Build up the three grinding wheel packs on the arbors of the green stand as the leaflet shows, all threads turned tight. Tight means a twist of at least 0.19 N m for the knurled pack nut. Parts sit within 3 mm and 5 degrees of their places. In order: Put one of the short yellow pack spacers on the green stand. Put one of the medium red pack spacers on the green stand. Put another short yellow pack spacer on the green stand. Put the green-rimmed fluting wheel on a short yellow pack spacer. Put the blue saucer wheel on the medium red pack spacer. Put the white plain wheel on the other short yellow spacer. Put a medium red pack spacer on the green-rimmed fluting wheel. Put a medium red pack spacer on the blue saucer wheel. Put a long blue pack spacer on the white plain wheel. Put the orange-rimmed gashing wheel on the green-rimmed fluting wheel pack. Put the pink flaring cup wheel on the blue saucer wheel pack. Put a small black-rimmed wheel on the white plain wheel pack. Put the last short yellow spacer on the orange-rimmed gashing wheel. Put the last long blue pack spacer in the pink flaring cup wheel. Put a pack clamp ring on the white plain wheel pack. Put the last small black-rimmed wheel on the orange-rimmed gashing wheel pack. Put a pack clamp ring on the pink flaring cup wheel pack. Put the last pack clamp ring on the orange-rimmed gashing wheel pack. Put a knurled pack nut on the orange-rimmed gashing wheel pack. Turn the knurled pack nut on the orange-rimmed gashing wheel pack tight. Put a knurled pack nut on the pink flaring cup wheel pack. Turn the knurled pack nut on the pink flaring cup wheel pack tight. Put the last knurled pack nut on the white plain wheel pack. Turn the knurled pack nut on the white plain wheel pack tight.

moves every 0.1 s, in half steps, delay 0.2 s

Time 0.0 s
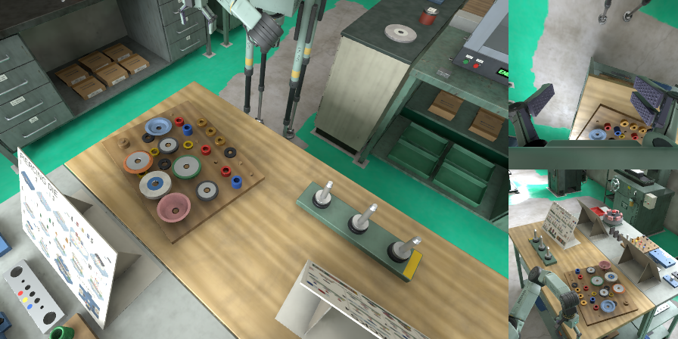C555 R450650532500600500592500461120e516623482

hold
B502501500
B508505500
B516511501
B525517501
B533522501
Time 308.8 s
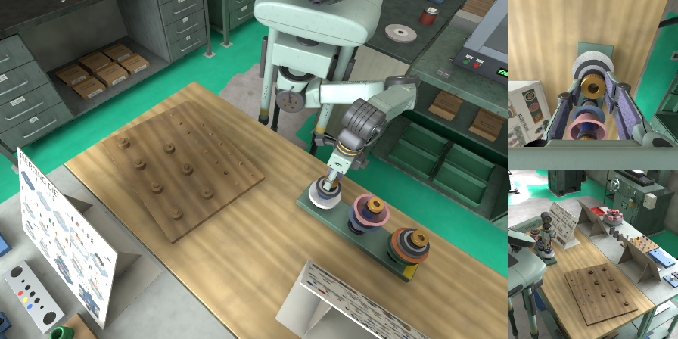C555 R565665361500600500565500576039e622634425

R498502502500608500500e502502502
R498502500500610500500e503512494
R498502500500612500500e502508496
R498502502500602500500e503512494
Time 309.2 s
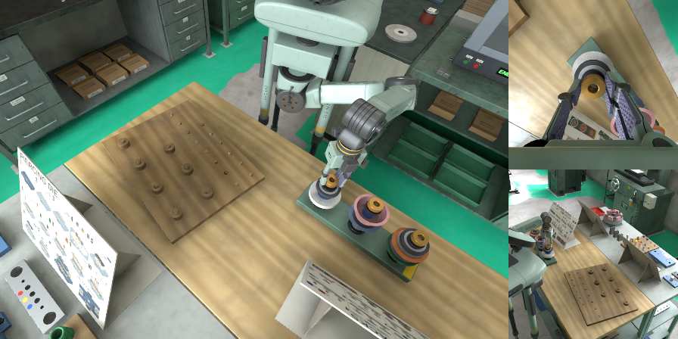C555 R566665362500600500600500504039e622635425

R498502502500562500500
R498502502500522500500
hold
hold
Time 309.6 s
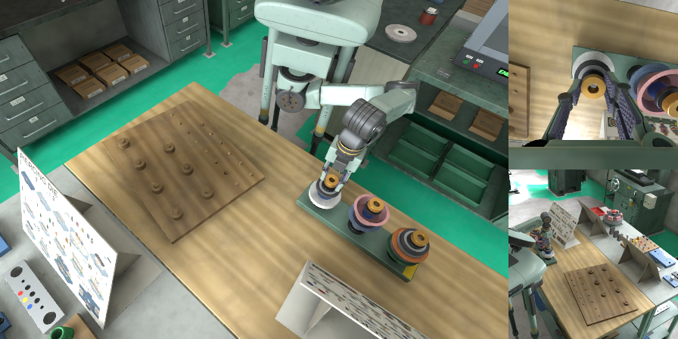C555 R566665362500600500586500448039e622638423

R500500500
hold
hold
hold
R500500500500500500500
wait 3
R500500500500500500510
R500500500500500500509
hold
hold
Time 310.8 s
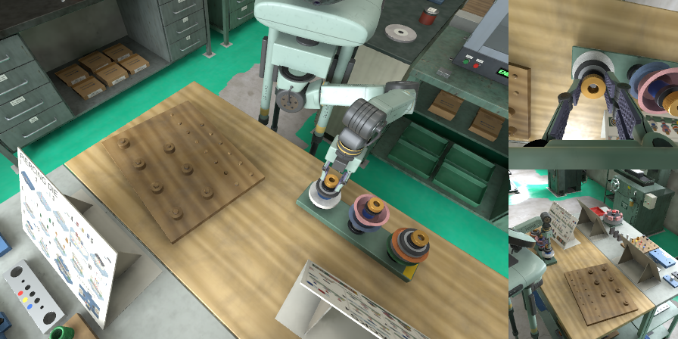C555 R566665362500600500585500448039e622638423

R500500500500490500500
R498502500500452500500
R498502502500412500500
R498502502500394500500
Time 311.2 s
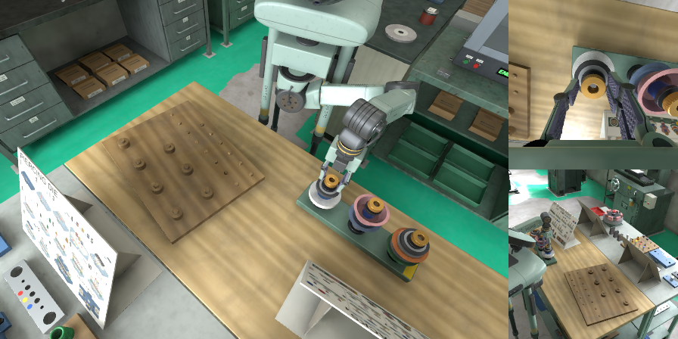C555 R566665361500600500587500450048e622638423

R500500500500392500500e496480514
R500500500500392500500e500500500
R500500498500394502500e502502500
R500500498500394502500e500500500
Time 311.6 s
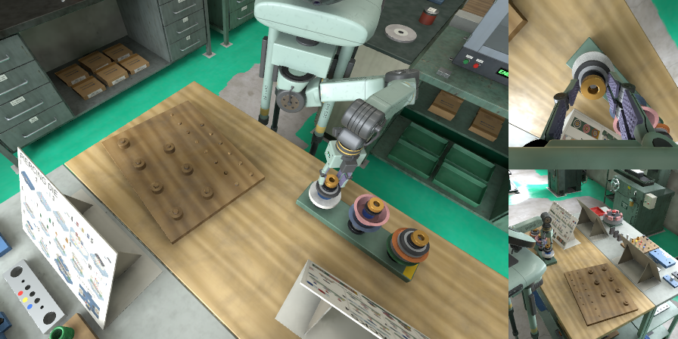C555 R566665362500600500598500520048e621631427

R500500500500394500500e500500500
R500500500500394500500e500502498
R500500500500394500500e500502498
R500500500500394500500e500502498
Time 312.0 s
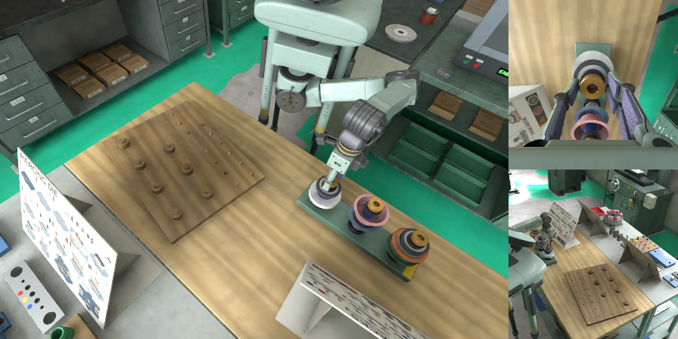C555 R566665361500600500554500584048e621632427

R500500500500392500500e498498500
R500500500500392500500e500500500
R500500500500394500500e500502498
R500500498500392500500e500500500
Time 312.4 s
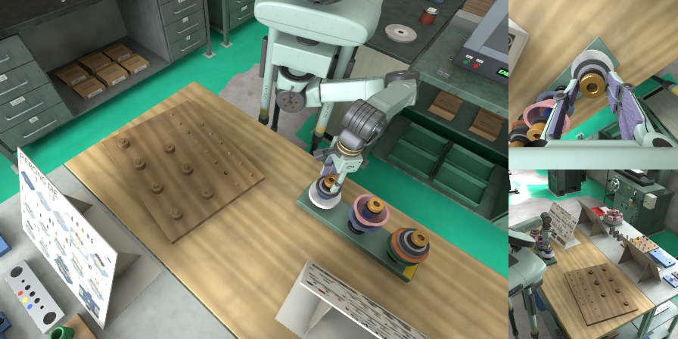C555 R566665361500600500477500597048e622632427

R500500498500394500500e498498500
R500500500500394500500e500500500
R500500500500394500500e500500500
R500500500500392500500e500500500
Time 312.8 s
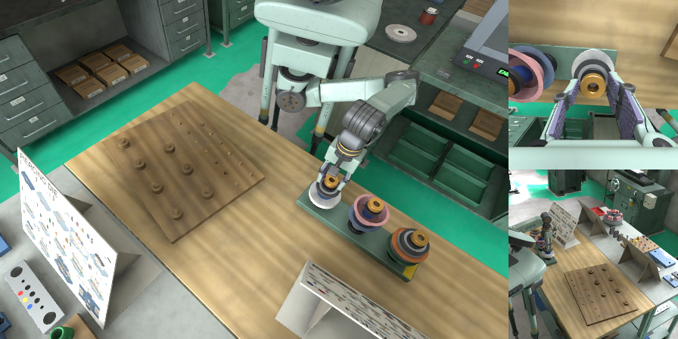C555 R566665361500600500414500551048e621631427

R500500500500390500500e500504498
R500500500500392500500e500502498
R500500500500392500500e500500500
R500500500500392500500e500498502
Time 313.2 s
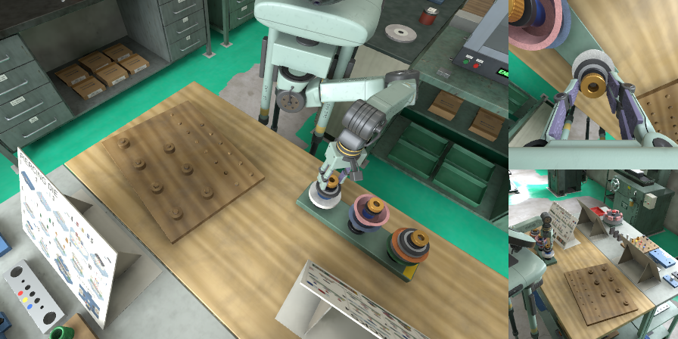C555 R566665361500600500404500473048e621632427

R500500500500392500500e500504498
R500500498500394500500e500500498
R500500498500400500479e500502498
R500500500500432500500
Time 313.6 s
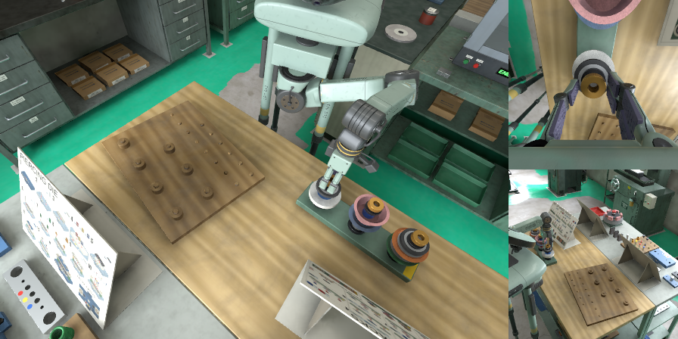C555 R566665361500600500452500412048e621632427

R500500500500464500500
R500500500500492500500e502502498
R500500500500516500500
R500500500500556500500
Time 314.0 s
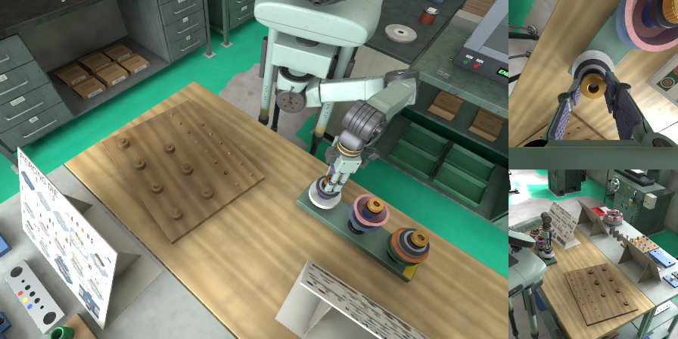C555 R566665361500600500503500400039e621631427

R500500500500592500500e503518490
R500500500500606502500e500506498
R500500500500606500500e500504498
R500500500500608500500e500500500
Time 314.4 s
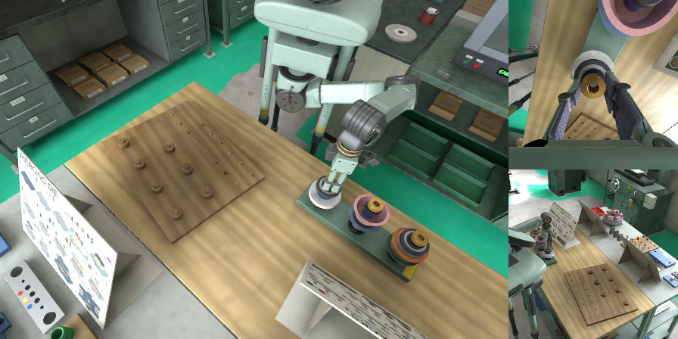C555 R566665361500600500465500406039e622634425

R500500500500610500500e500502498
R500500500500610500500e500500500
R500500500500610500500e499492506
R500500500500608500500e500500500
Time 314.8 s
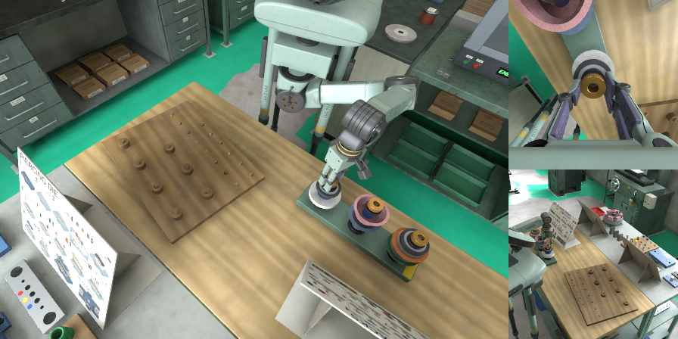C555 R566665361500600500408500460038e622635425

R500500500500608500500e500500500
R500500500500608500500e500500500
R500500500500606500500e500504498
R500500500500608500500e500500500
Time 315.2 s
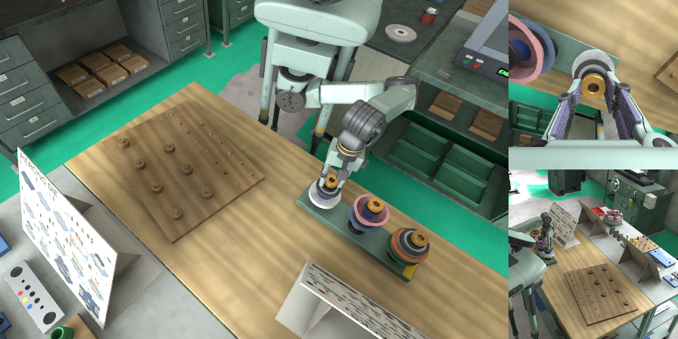C555 R566665361500600500408500540038e622634425

R500500500500608500500e500504496
R500500500500608500500e500500500
R500500500500608500500e498492504
R500500500500610500500e500500500
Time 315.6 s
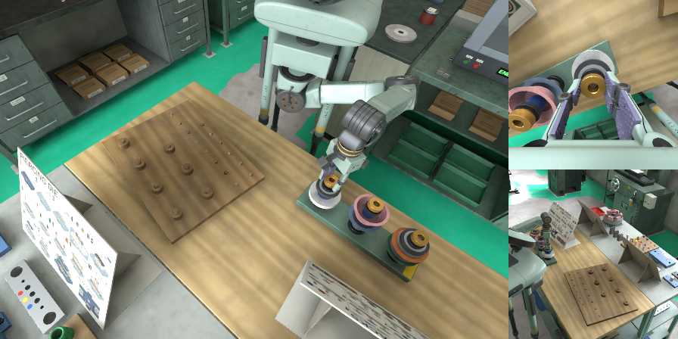C555 R566665361500600500466500594038e622635425

R500500500500610500500e500498500
R500500500500610500500e500500500
R500500500500606500500e500502498
R500500500500610500500e500500500
